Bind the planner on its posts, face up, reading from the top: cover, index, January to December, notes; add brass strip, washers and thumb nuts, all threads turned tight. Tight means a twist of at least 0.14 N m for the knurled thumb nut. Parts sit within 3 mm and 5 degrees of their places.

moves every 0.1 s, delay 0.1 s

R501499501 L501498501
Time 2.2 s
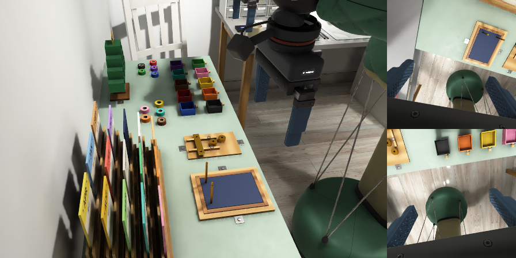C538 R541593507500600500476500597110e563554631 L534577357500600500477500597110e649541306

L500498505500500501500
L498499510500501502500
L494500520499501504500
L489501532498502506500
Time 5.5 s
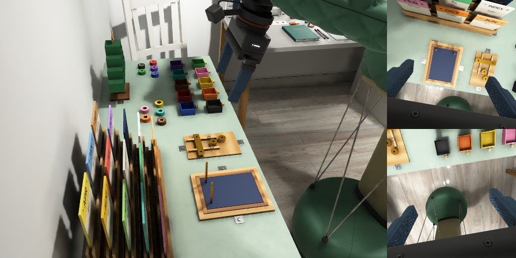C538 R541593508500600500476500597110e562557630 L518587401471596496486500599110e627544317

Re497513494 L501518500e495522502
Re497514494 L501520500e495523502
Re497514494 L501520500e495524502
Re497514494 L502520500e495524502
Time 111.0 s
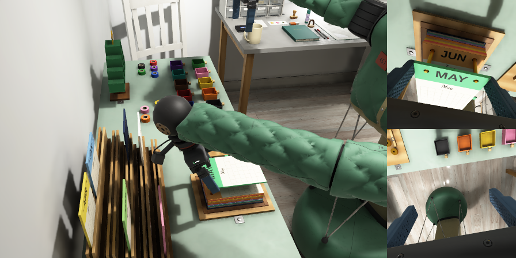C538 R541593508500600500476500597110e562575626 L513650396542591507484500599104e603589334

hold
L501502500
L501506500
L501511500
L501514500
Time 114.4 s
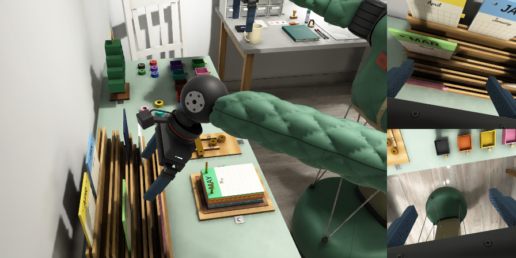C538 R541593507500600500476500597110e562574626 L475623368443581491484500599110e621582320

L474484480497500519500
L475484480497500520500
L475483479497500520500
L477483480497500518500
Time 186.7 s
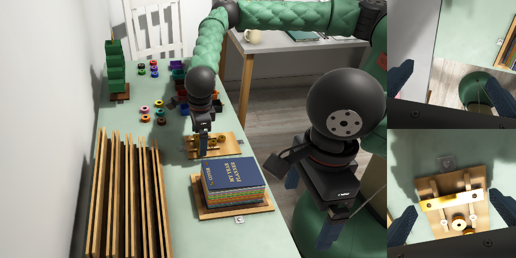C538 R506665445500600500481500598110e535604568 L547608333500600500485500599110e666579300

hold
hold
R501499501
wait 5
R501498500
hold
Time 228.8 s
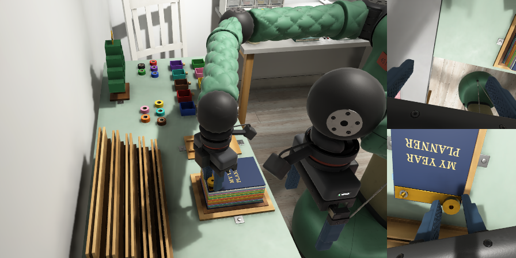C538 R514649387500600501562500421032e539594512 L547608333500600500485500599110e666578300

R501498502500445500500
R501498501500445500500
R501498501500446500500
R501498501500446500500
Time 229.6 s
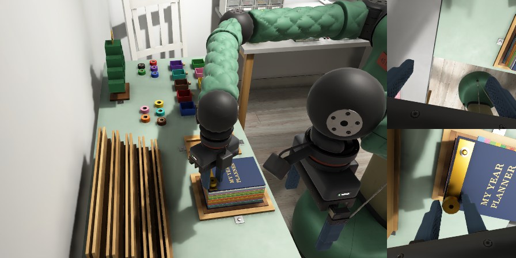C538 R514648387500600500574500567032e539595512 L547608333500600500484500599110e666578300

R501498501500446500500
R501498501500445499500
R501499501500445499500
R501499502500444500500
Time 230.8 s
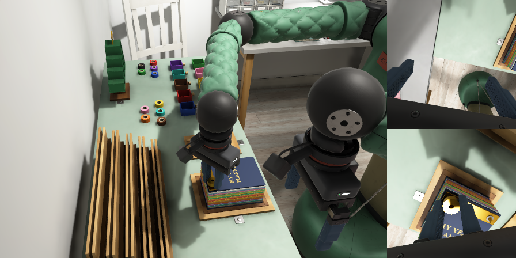C538 R514649387500600500431500572024e539597512 L547608333500600500484500599110e666578300

R501498501500555501500
R501498501500555500500
R501498501499554500500
R501498501500555501500
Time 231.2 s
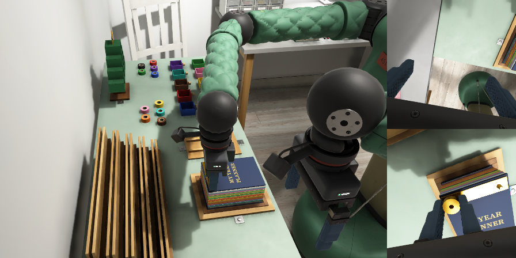C538 R514649387500600500506500600024e539596512 L547608333500600500485500599110e666578300

R501498502500554500500
R501498501499554500500
R501498501500555500500
R501498501500556500500
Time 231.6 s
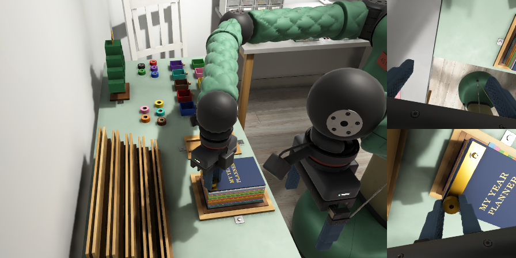C538 R514649387500600500576500565024e539596512 L547608333500600500484500599110e666578300

R501498501500556501500
R501498502500555501500
R501498502500555500500
R501498501500555500500
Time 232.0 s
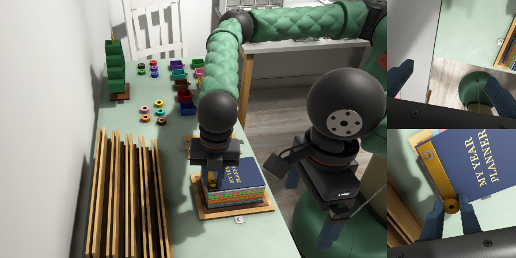C538 R514649387500600500599500488024e539595512 L547608333500600500485500599110e666578300

R501498501500556500500
R501498501500555500500
R501498501500555501500
R501498501500555501500
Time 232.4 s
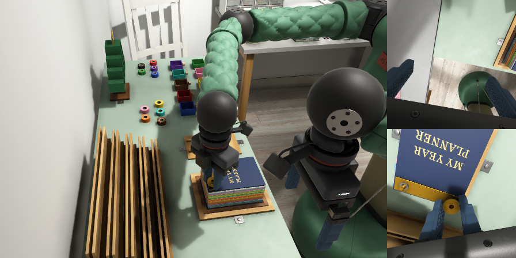C538 R513649387500600500560500420024e539595512 L547608333500600500485500599110e666578300

R501498501500556500500
R501498501500555500500
R501498501500556500500
R501498501500555500500
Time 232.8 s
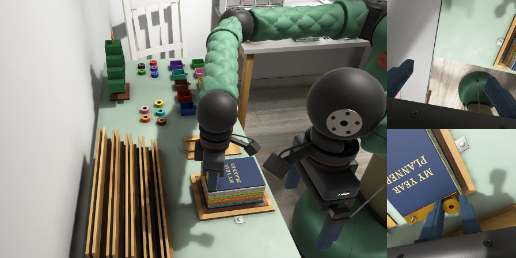C538 R513649387500600500481500402024e539594512 L547608333500600500485500599110e666578300

R501498501500555500500
R501498501500555500500
R501498501500555500500
R501498501500551500500
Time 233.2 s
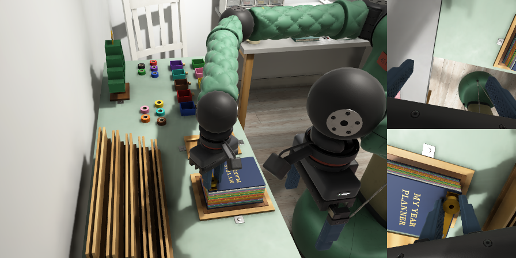C538 R514649387500600500415500447024e539593512 L547608333500600500484500599110e666578300

R501498501500532500500
R501498501500512500500
hold
hold
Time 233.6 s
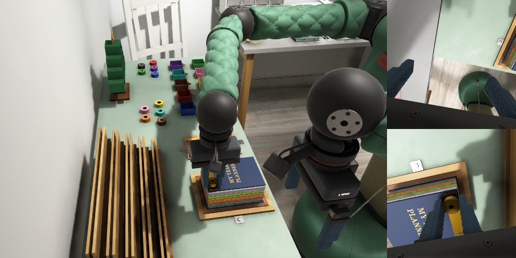C538 R514649387500600500401500483024e539592512 L547608333500600500484500599110e666578300

R501498501500477500510
R501498501500454500508
R501498502500446500500
R501498502500444500500
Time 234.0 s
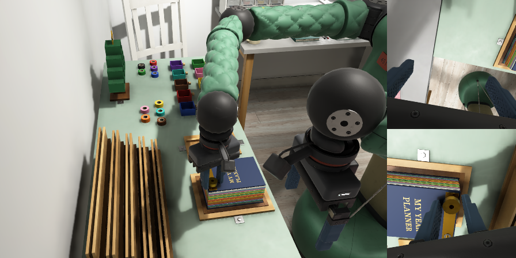C538 R514649387500600500417500444032e539593512 L547608333500600500484500599110e666578300

R501498501499444500500
R501498501499445500500
R500499501500445500500
R500499501500446500500
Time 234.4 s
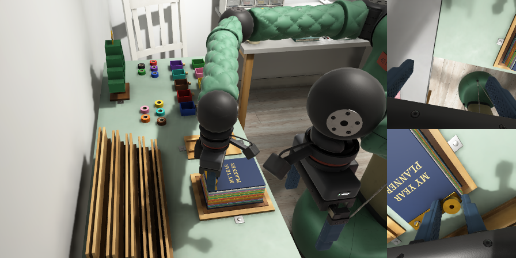C538 R514649387500600500485500401032e539594512 L547608333500600500484500599110e666578300

R501498501500444500500
R501498502500445500500
R501498501500446500500
R501498501500445500500
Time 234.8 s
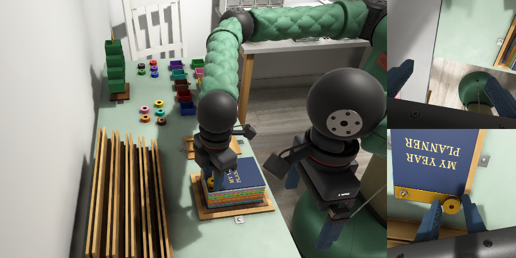C538 R514649387500600500562500422032e539595512 L547608333500600500484500599110e666578300

R501498501499445500500
R501498502499445500500
R501498502500446500500
R501498501500445500500
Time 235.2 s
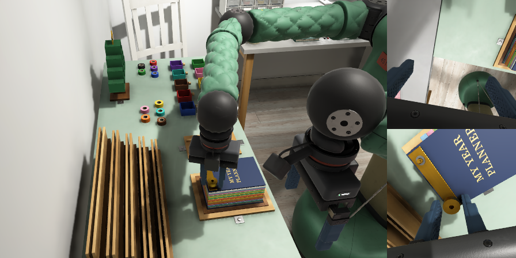C538 R514649387500600500600500491032e539595512 L547608333500600500484500599110e666578300

R501498501500445500500
R501498501500444500500
R501498501500444500500
R501499501500445500500
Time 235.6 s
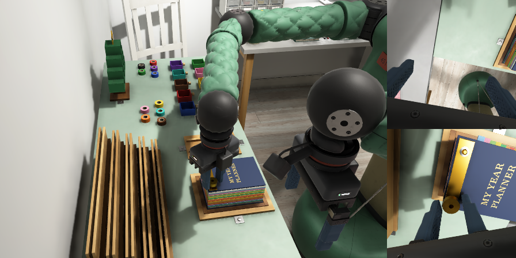C538 R514649387500600500574500567032e539596512 L547608333500600500484500599110e666578300

R501499502500445500500
R501499502500444500500
R500498501500445500500
R500498501500446500500
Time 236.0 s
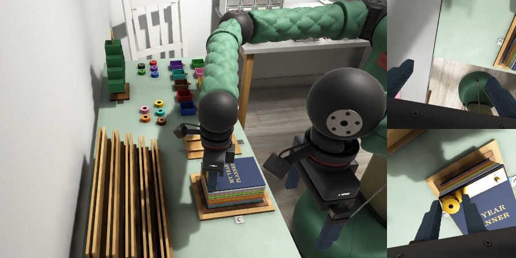C538 R514649387500600500502500600032e539596512 L547608333500600500484500599110e666578300

R501498501500446500500
R501499501500445500500
R501499501500444500500
R501498501500452500485
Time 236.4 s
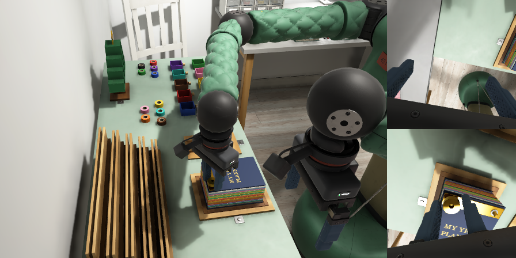C538 R514649387500600500429500570032e539596512 L547608333500600500484500599110e666578300

R501498502500490500500
R501498502500531500500
R501498501500551500500
R501498501500555500500
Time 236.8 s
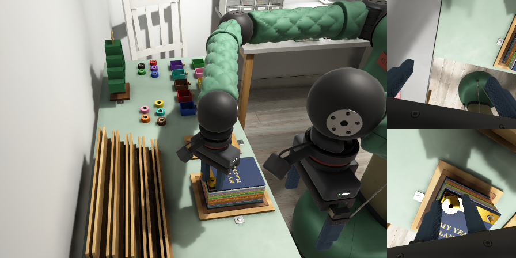C538 R514649387500600500432500573032e539597512 L547608333500600500484500599110e666578300

R501499501500555500500
R501499501500555500500
R501499501500555500500
R501499501500555500493
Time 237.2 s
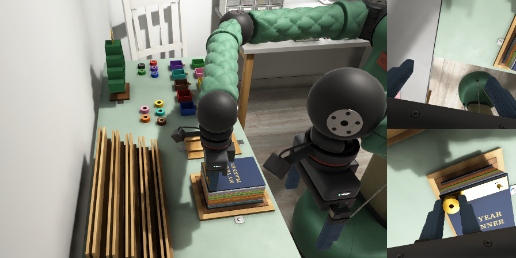C538 R514649387500600500507500600023e539596512 L547608333500600500484500599110e666578300

R501499502500554501504
R501499502500554501500
R501499502500556500500
R501499502500556500500
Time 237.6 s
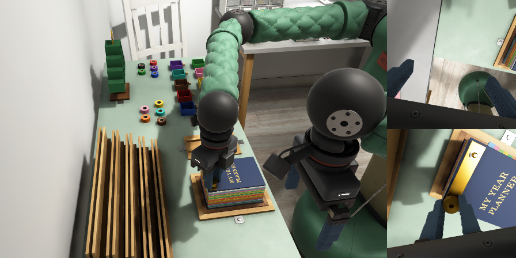C538 R514649387500600500577500564023e539596512 L547608333500600500484500599110e666578300

R501499502500555500500
R501499502500555500500
R501499502500555500500
R501499502500554500500
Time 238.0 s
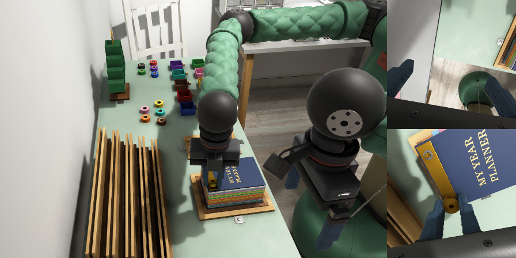C538 R514649387500600500599500487023e539595512 L547608333500600500484500599110e666578300

R501499502500554500500
R501499502500556500500
R501499502500556500500
R501499501500555500500
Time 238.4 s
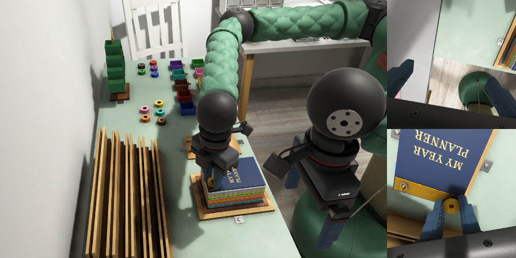C538 R513649387500600500558500419023e539595512 L547608333500600500484500599110e666578300

R501499501500554500500
R501499501500555500500
R501499501500556500500
R501499501500555500500
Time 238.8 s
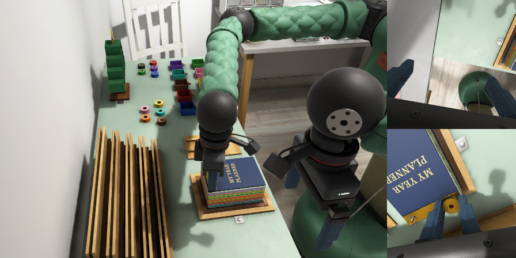C538 R513649387500600500481500402023e539594512 L547607334500600500485500599110e666578300

R501499501500555500500
R501499501500554500500
R501499501500555500500
R501499501500552500500
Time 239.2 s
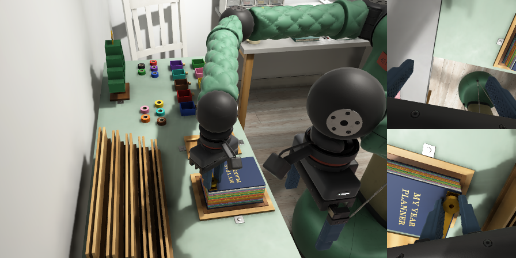C538 R513649387500600500416500446023e539593512 L547608334500600500485500599110e666578300

R501499501500533500500
hold
R501499501500502500500
hold
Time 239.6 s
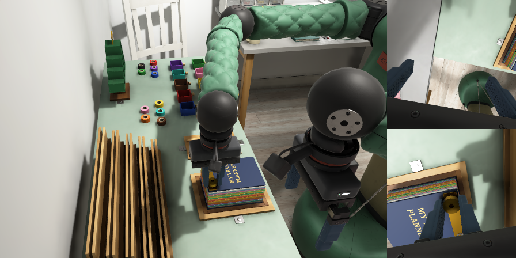C538 R514649387500600500401500483023e539592512 L547608333500600500484500599110e666578300

R501499501500496500510
R501499501500477500509
R501499501500457500500
R501498501500447500500
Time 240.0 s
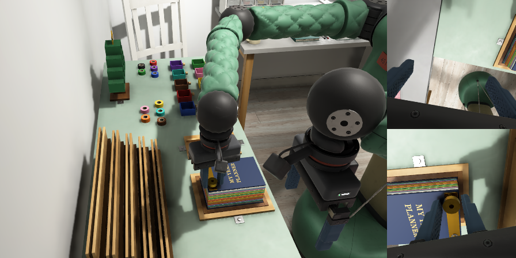C538 R514649387500600500408500461032e539593512 L547608333500600500484500599110e666578300

R501498501500446500500
R501498502500444500500
R501498502500444500500
R501498501500444500500
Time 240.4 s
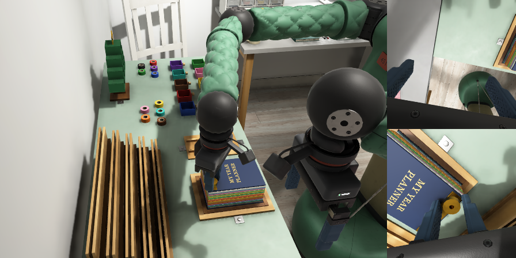C538 R514649387500600500465500406032e539594512 L547608333500600500484500599110e666578300

R501499501500446500500
R500498501500445500500
R500498501499445500500
R501498501499444500500
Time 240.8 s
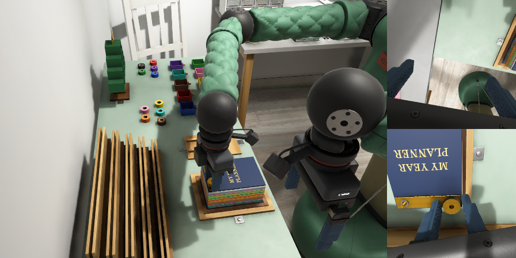C538 R513649387500600500544500410032e539594512 L547608333500600500484500599110e666578300

R501498502500445500500
R501498501500445500500
R501498501500446500500
R501498501500444500500
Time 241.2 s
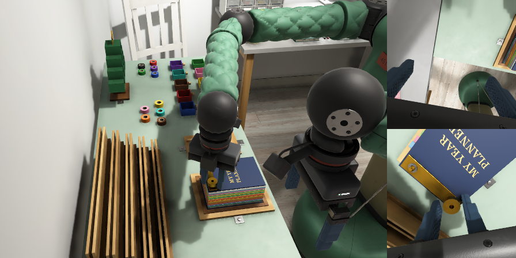C538 R514649387500600500596500471032e539595512 L547608333500600500485500599110e666578300

R501498501500445500500
R501499501500446500500
R501498501500446500500
R501498502500445500500
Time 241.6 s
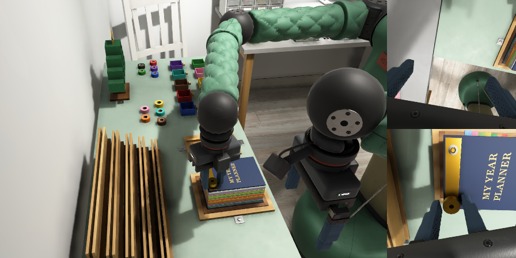C538 R514649387500600500587500550032e539596512 L547608333500600500484500599110e666578300

R501498502500444499500
R501499501500444499500
R501499501500445500500
R501499501500445500500
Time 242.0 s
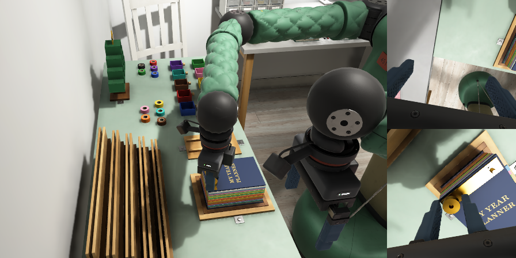C538 R514649387500600500522500597032e539596512 L547608333500600500484500599110e666578300

R501498501500446500500
R501498501500445500500
R500498502500445500500
R500499502500444500500
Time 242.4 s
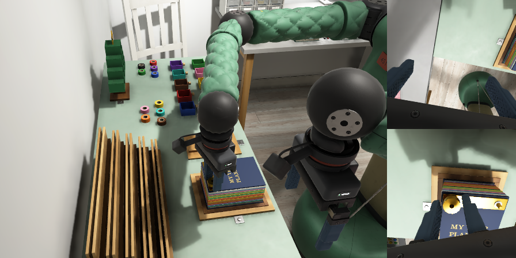C538 R514649387500600500445500583032e539596512 L547608333500600500484500599110e666578300

R501499501500453500484
R501498501500491500500
R501498501500531500500
R501498501500551500500
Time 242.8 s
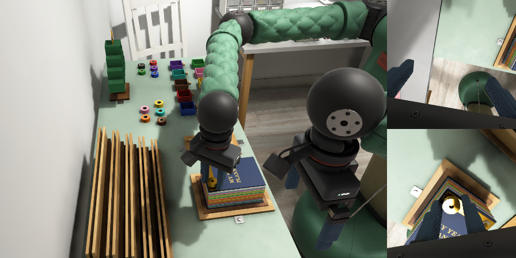C538 R514649387500600500419500558023e539597512 L547608333500600500485500599110e666578300

R501499501500555500500
R501499501500555500500
R501499501500556500500
R501499501500555500504
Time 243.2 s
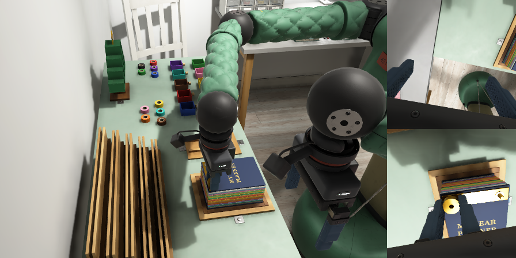C538 R514649387500600500486500599023e539596512 L547607333500600500485500599110e666578300

R501499501500554500500
R501499501500554501500
R501498501500555501500
R501498501500555500500
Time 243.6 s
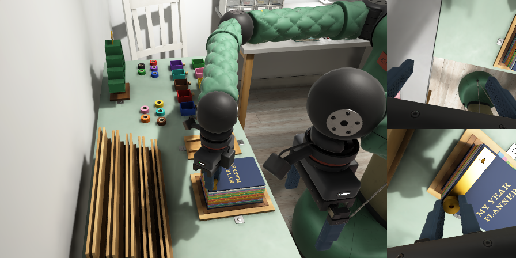C538 R514649387500600500570500571023e539596512 L547608333500600500485500599110e666578300

R501499501500555500500
R501499501500554500500
R501499501500554500500
R501499501500555501500
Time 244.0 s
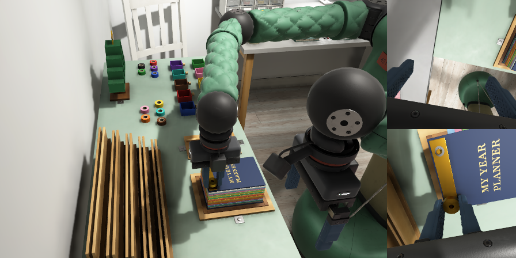C538 R514649387500600500600500508023e539595512 L547608333500600500485500599110e666578300

R501498501500555501500
R501498501500556500500
R501498501500556500500
R501498502500555501500
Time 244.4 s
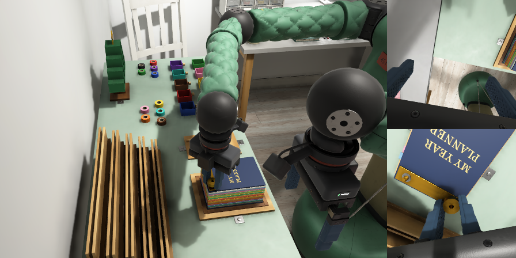C538 R514649387500600500574500433023e539595512 L547608333500600500485500599110e666578300

R501499502500556501500
R501499501500556500500
R501498501500555500500
R501498501500555500500
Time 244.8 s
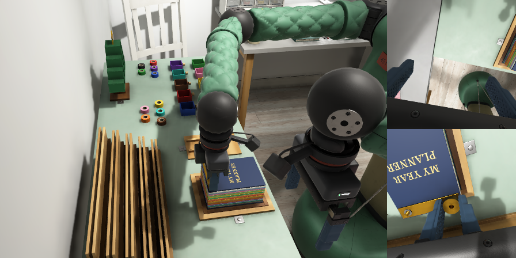C538 R514649387500600500502500400023e539594512 L547607333500600500484500599110e666578300

R501499501500555500500
R501498501500555500500
R501498501500555500500
R501498501500555500500
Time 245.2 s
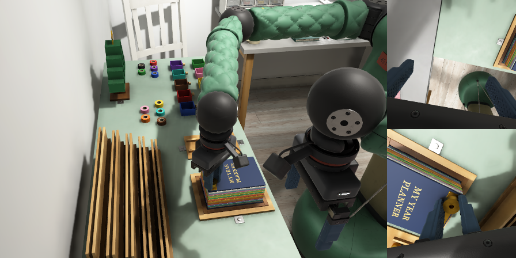C538 R514649387500600500428500431023e539593512 L547608333500600500485500599110e666578300

R501498501500551500500
R501498501500532500500
R501498501500512500500
hold
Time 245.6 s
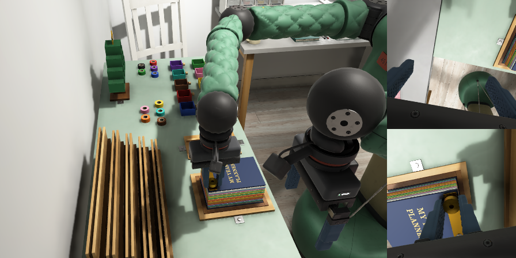C538 R514649387500600500402500483023e539593512 L547608333500600500485500599110e666578300

hold
R501498501500477500510
R501498501500455500509
R501499501500446500500
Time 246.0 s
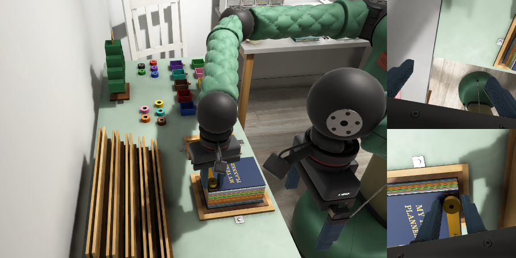C538 R514649387500600500408500461033e539593512 L547608333500600500484500599110e666578300

R501499502500446500500
R501498502500446500500
R501498501500446500500
R501498501500444500500
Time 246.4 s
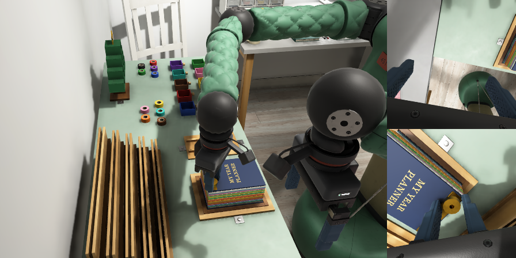C538 R514649387500600500464500407032e539594512 L547608333500600500484500599110e666578300

R500499501500444500500
R500498501499445500500
R501498501499444500500
R501498502500446500500
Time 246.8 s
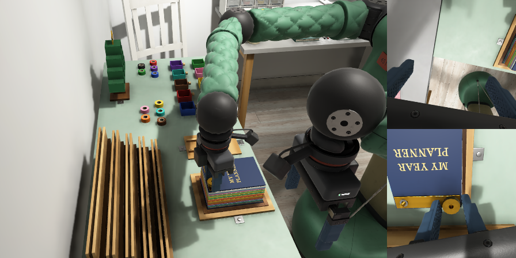C538 R514649387500600500545500411032e539595512 L547608333500600500485500599110e666578300

R501498502500446500500
R501498501500446500500
R501498501500445500500
R501498501500444500500
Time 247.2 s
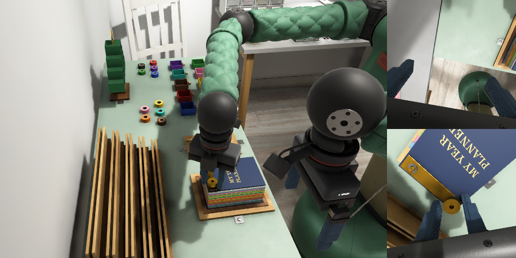C538 R514649387500600500596500470032e539595512 L547608333500600500485500599110e666578300

R501498501500445500500
R501499501500446500500
R501499501500446499500
R501498502500445499500
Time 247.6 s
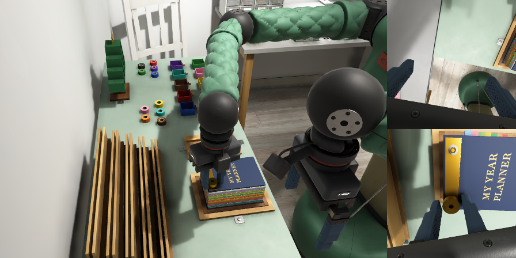C538 R514649387500600501587500550032e539596512 L547608333500600500484500599110e666578300

R501498502499445500500
R501498501499446500500
R500499501500445500500
R500499501500445500500
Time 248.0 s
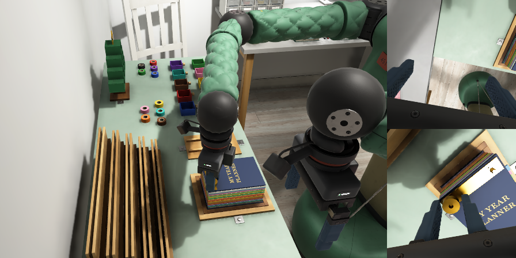C538 R514649387500600500523500597032e539596512 L547608333500600500484500599110e666578300

R501499501500445500500
R501498501500445500500
R501498502500445500500
R501498502500444500500
